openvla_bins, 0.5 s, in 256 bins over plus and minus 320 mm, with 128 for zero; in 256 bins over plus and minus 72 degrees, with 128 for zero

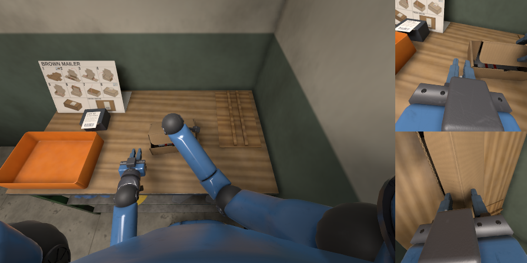R -100 6 797, -6 14 99, -13 -98 13, 47. L -272 94 746, -14 -58 80, 99 -5 13, 15. Base. Head -3 56. Camera 1626, 0 -56 -83

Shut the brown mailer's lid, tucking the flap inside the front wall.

129 135 133 141 126 129 125 128 128 128 128 128 128 41 128 128 128 128 128
